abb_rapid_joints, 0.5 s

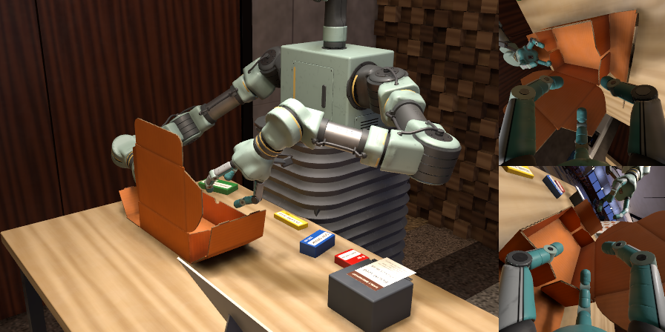R joints 41 39 -43 83 -71 78 141, 506 -94 100, -3 99 -16, 90 10 43, 59, tips 0 -40 146, 36 21 146, -22 20 145. L joints 75 57 -67 111 122 -74 2, 501 165 177, 21 -64 -74, -30 68 -67, 65, tips 0 41 146, 35 -20 147, -35 -20 146. Torso joints 296. Base. Camera 1166 1147 657, -56 -76 -34, -80 60 -1
T_ROB_R: MoveAbsJ [41.3,39.4,-43.4,83.3,-70.9,77.8,141.3], vmax, fine, tool0;
T_ROB_R: g_MoveTo 58.6;
T_ROB_R: Set_thumb [0.0,-40.2,145.9];
T_ROB_R: Set_index [36.3,21.2,146.2];
T_ROB_R: Set_middle [-22.1,19.9,144.9];
T_ROB_L: MoveAbsJ [74.8,57.2,-66.6,110.6,122.2,-74.2,2.2], vmax, fine, tool0;
T_ROB_L: g_MoveTo 64.6;
T_ROB_L: Set_thumb [0.0,40.7,146.4];
T_ROB_L: Set_index [34.5,-20.1,146.7];
T_ROB_L: Set_middle [-34.8,-20.1,146.4];
Set_torso [296.1];
Set_base [0.0,0.0,0.0];

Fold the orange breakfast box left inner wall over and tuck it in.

T_ROB_R: MoveAbsJ [41.2,39.0,-43.7,82.0,-71.0,78.4,140.5], vmax, fine, tool0;
T_ROB_R: g_MoveTo 68.5;
T_ROB_R: Set_thumb [0.0,-42.5,146.1];
T_ROB_R: Set_index [36.7,21.3,146.3];
T_ROB_R: Set_middle [-35.8,21.3,146.3];
T_ROB_L: MoveAbsJ [53.9,63.6,-55.3,94.2,140.4,-71.1,-49.1], vmax, fine, tool0;
T_ROB_L: g_MoveTo 65.0;
T_ROB_L: Set_thumb [0.0,40.8,146.4];
T_ROB_L: Set_index [34.9,-20.1,146.0];
T_ROB_L: Set_middle [-35.2,-20.3,146.1];
Set_base [-0.1,0.0,0.0];
